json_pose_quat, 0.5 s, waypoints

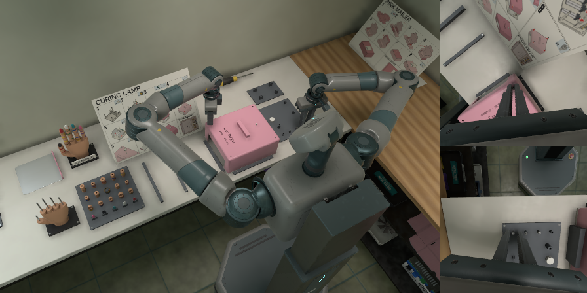R 432 -337 41, 0 0 -100, 17 99 0, 21. L 572 84 128, 0 0 -100, 89 -45 0, 8. Base. Camera -354 589 1464, 49 -30 -82, -47 -88 4
{"right": {"position": [0.432, -0.337, 0.041], "rotation": [0.001, 0.085, 0.996, 0.001], "gripper": 0.021}, "left": {"position": [0.572, 0.084, 0.128], "rotation": [0.000, 0.851, 0.524, -0.001], "gripper": 0.008}, "base": [0.000, 0.000, 0.000]}

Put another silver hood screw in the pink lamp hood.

{"right": {"position": [0.433, -0.338, 0.032], "rotation": [0.001, 0.085, 0.996, 0.002]}, "left": {"gripper": 0.000}}
